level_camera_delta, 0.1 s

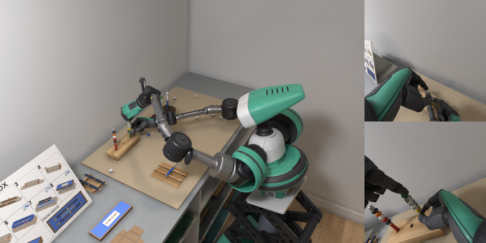R -261 1017 1316, -71 37 -60, -65 -1 76, 0, tips 18 37 125, 19 56 125, 6 45 63, -10 43 56, -22 42 51. L -263 921 1310, -14 91 38, 93 -1 37, 6, tips 15 -32 124, 16 -61 126, 7 -45 63, -10 -42 56, -22 -42 51. Base. Camera 1092, 0 58 81, 100 -1 0

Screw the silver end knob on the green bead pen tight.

R500501500500500500500t502517493i500483493m500500500r500500500l500500500 L500501501499455501503t500502500i499497500m500501504r500502506l501502505 B500500500
